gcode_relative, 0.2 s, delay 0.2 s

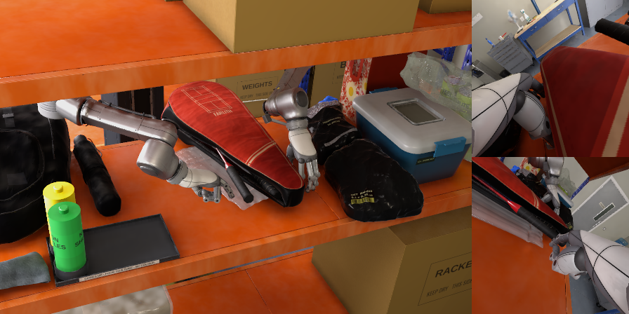R 704 -366 56, 18 13 -97, 43 88 20, 0, tips 27 85 102, 31 119 131, 6 43 71, -11 40 63. L 754 -52 29, -2 -4 -100, -93 36 0, 99, tips 9 8 134, 24 -105 137, 7 -110 136, -11 -110 131. Base. Camera 1604 -1270 1064, -56 62 -55, 72 69 5

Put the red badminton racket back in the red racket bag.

T2 G91 G1 X1.3 Y-0.8 Z-0.1 A0.0 B0.0 C0.0 S98.8
